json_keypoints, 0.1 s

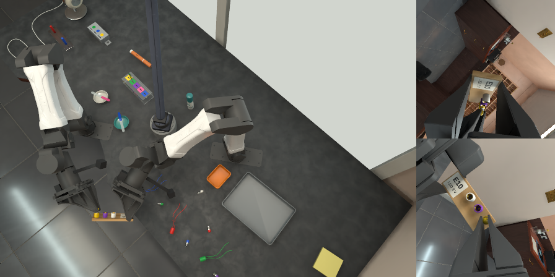R 366 -97 985, 76 55 -34, 46 -10 88, 9. L 364 -6 938, 88 -36 -30, 42 34 84, 43. Camera 430 252 1896, -35 -6 -93, -18 98 0
{"right": {"points": [274.7, -163.0, 1025.6, 359.4, -95.1, 972.4, 372.8, -98.0, 997.8]}, "left": {"points": [257.8, 37.6, 974.2, 377.2, 5.1, 964.8, 350.7, -16.2, 912.1]}}

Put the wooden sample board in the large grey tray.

{"right": {"points": [271.3, -162.4, 1019.5, 355.8, -92.3, 966.3, 375.9, -101.6, 1004.0]}, "left": {"points": [257.8, 37.4, 974.3, 376.1, 4.2, 962.8, 351.6, -15.5, 914.0]}}
